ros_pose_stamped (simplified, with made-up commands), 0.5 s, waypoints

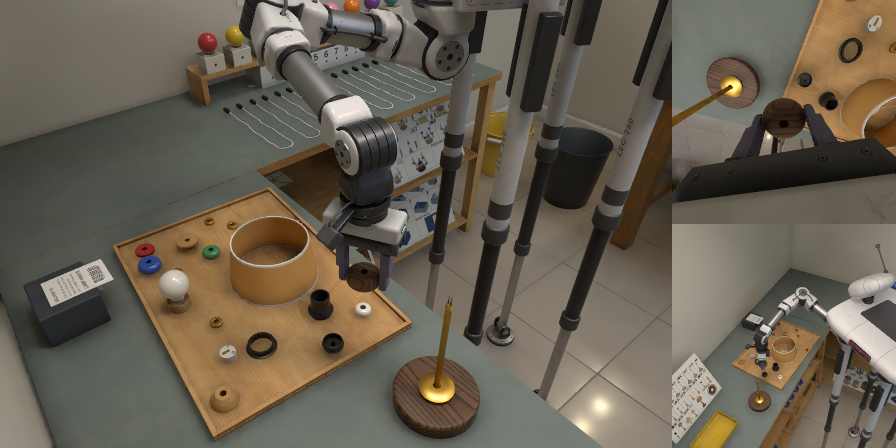R 470 443 207, 0 1 -100, 86 -51 0, 54. Base. Camera 580 1016 762, -10 -78 -61, -99 14 -3
pose: {position: {x: 0.4696, y: 0.4425, z: 0.2073}, orientation: {x: -0.868, y: -0.497, z: -0.003, w: 0.002}}
gripper: {position: 0.0540}
base: {forward: 0.0000, left: 0.0000, turn_left: 0.000}

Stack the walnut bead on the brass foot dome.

pose: {position: {x: 0.3550, y: 0.5067, z: 0.2692}, orientation: {x: -0.835, y: -0.550, z: -0.003, w: 0.003}}
gripper: {position: 0.0482}
base: {forward: -0.0002, left: 0.0001, turn_left: 0.000}
